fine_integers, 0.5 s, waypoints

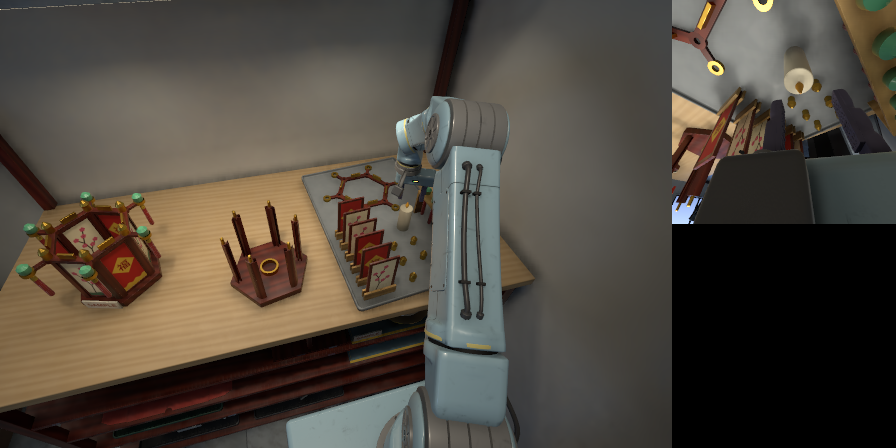R 650 -200 139, 0 0 -100, -44 -90 0, 48. Base. Camera 18 164 747, 67 -18 -72, -25 -97 0
65002,-20027,13946,30583,-7076,43,4799,0,0,0

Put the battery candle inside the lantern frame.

65005,-19977,10173,30579,-7097,75,4799,-1,-4,0
